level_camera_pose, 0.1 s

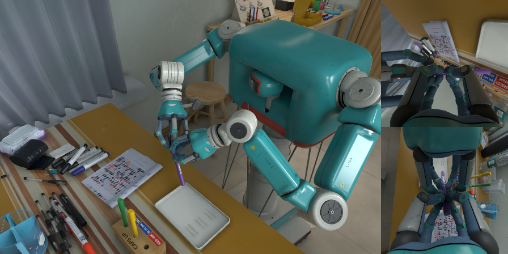R -50 523 590, 4 71 -70, -98 -9 -15, 10, tips 0 -8 120, 11 0 122, 0 15 124, -11 0 123. L -39 539 566, -78 61 16, 61 79 -5, 8, tips 0 9 121, 10 0 122, 0 -12 122, -12 0 122. Base. Camera 680, 0 61 79, 100 0 0
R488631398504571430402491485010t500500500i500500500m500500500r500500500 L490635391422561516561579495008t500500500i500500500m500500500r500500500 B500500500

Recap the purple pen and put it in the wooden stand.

R487629399505571430402491484018t500493501i507500500m500506499r493500499 L490635389420559515559581497000t500473477i463500462m500538463r538500462
